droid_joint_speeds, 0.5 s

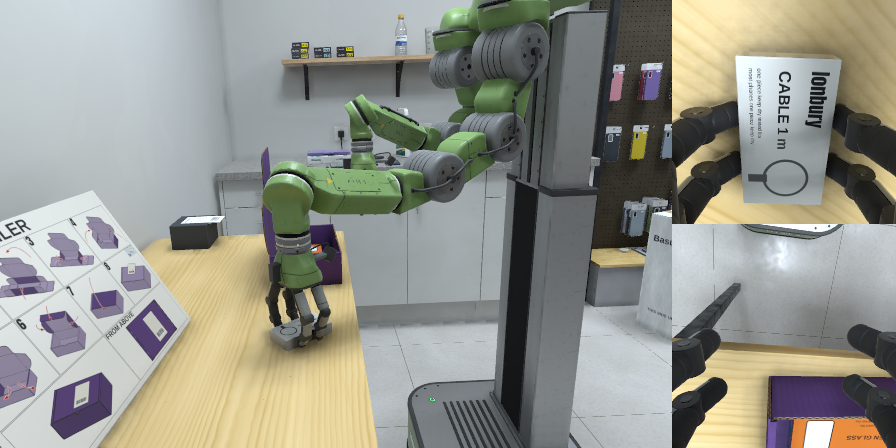R joints -26 -48 96 65 63 -146 -12, 367 -38 123, -1 7 -100, -14 99 7, 79, tips 18 -47 147, 18 48 147, -18 48 147, -18 -48 146. L joints 28 14 42 43 42 -122 -38, 528 440 15, 0 0 -100, -63 78 0, 50, tips 18 33 146, 18 -32 146, -18 -33 146, -18 33 146. Torso joints 720. Base. Camera 467 1173 404, -2 -97 -26, -100 3 -4

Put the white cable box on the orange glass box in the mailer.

[0.00, 0.00, 0.00, 0.00, 0.00, 0.00, 0.00, 0.37, 0.000, 0.000, 0.000, 0.000, 0.000, 0.000, 0.000, 0.000, 0.000, 0.000, 0.000, 0.000, 0.00, -0.04, 0.16, -0.01, 0.11, -0.18, 0.11, 0.72, 0.000, 0.000, 0.000, 0.000, 0.000, 0.000, 0.000, 0.000, 0.000, 0.000, 0.000, 0.000, 0.000, 0.000, 0.000, 0.000]
